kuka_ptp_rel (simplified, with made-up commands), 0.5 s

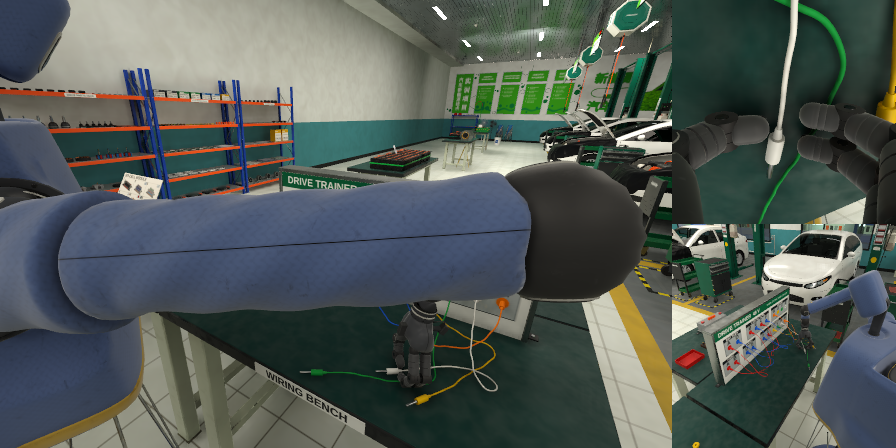R joints 102 41 -124 101 -65 14 -98, 716 -282 5, -17 7 -98, -41 -91 0, 24, tips 0 -24 159, 15 22 159, -15 23 160. Torso joints 717. Base. Camera 221 -688 642, 53 78 -34, 83 -56 1

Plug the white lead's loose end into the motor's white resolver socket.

PTP_REL {A1 -0.12, A2 0.14, A3 0.32, A4 1.99, A5 0.16, A6 -0.91, A7 1.74}
GRIP(24.2)
SET_index({index_x 0.0, index_y 0.7, index_z 1.3})
